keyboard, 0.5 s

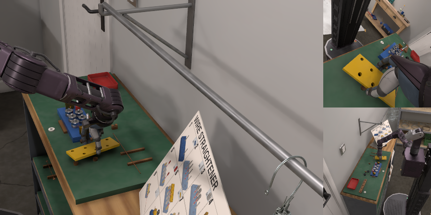R -186 791 1202, 3 100 -9, -60 9 80, 55, tips 13 7 105, 20 74 105, 5 74 105, -8 34 50, -18 33 45. Base. Camera 841, 1 47 88, 100 -3 0

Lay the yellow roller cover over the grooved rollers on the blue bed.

> a20 r61 w49 i1 e28 x15 ring 0 1 -2 little 0 1 -1
